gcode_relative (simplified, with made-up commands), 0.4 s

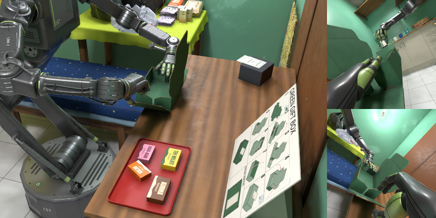R 503 -253 938, 10 43 -90, 17 88 44, 45, tips 15 17 124, 24 76 126, 6 77 125, -10 41 66, -21 39 59. L 503 93 801, 1 -61 -79, -25 77 -59, 30, tips 55 -104 75, 27 -144 97, 5 -154 102, -18 -145 97, -41 -122 85. Base. Camera 872 -1246 1615, -22 79 -57, 96 28 2

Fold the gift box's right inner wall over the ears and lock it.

T1 G91 G1 X-0.9 Y-32.4 Z-67.5 A1.1 B0.5 C0.0 S44.4
T2 G91 G1 X0.0 Y0.0 Z0.0 A0.0 B0.0 C0.0 S33.9
T2 M100 (thumb) -0.7 -0.1 -0.6
